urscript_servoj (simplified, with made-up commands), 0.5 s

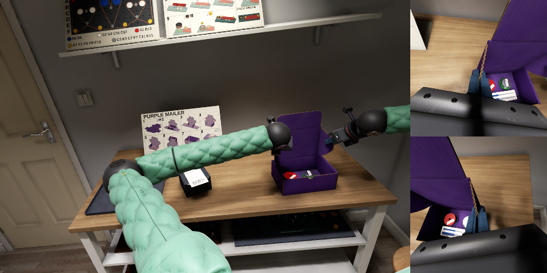R joints 108 49 -115 115 53 -43 62, 838 -148 173, 66 31 -68, 43 -90 0, 2. L joints 81 42 -83 119 40 -76 71, 808 75 173, 73 -12 -68, -17 -99 0, 2. Torso joints 638. Base. Camera -25 245 675, 88 12 -45, 8 -99 -11
right: servoj([1.8819, 0.8482, -2.0093, 2.0112, 0.9289, -0.7425, 1.0758])
right: rq_move(250)
left: servoj([1.4133, 0.7327, -1.4427, 2.0768, 0.6975, -1.3253, 1.2362])
left: rq_move(250)
set_torso([0.638])
set_base([0.000, 0.000, 0.0000])

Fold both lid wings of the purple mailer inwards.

right: servoj([1.8286, 0.7716, -1.9599, 2.0657, 0.7100, -1.0747, 1.5127])
right: rq_move(254)
left: servoj([1.4143, 0.6082, -1.4727, 2.0564, 0.5671, -1.6356, 1.5469])
left: rq_move(254)
set_base([0.000, 0.000, -0.0001])
